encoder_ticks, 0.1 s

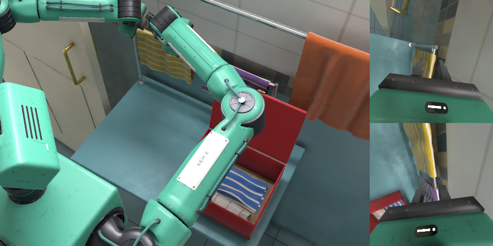R joints 101 8 -96 74 -105 78 -23, 738 47 361, 49 0 -87, 87 4 49, 35. L joints 109 34 -109 90 70 -83 -26, 735 253 359, 46 34 -82, 87 4 50, 35. Torso joints 689. Base. Camera -87 -480 1328, 48 31 -82, 53 -85 -1
3202,2135,961,2892,848,2934,1787,35,3291,2439,811,3076,2850,1099,1756,35,689,0,0,2048

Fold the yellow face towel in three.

3193,2125,958,2869,841,2921,1777,35,3289,2431,799,3063,2848,1115,1756,35,689,0,0,2048
